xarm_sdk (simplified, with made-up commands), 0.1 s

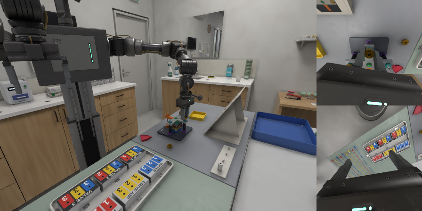R 459 -140 387, 0 0 -100, 0 100 0, 110. L 468 463 114, 0 0 -100, 7 -100 0, 27. Camera 1003 -117 465, -76 55 -33, 60 80 -3
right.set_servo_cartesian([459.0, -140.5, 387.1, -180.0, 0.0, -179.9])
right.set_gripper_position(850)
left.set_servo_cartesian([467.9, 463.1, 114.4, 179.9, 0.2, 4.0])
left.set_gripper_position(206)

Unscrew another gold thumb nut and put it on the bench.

right.set_servo_cartesian([459.5, -140.5, 386.8, -180.0, 0.0, -179.9])
left.set_servo_cartesian([468.4, 463.1, 114.2, 179.9, 0.2, 34.9])
left.set_gripper_position(3)
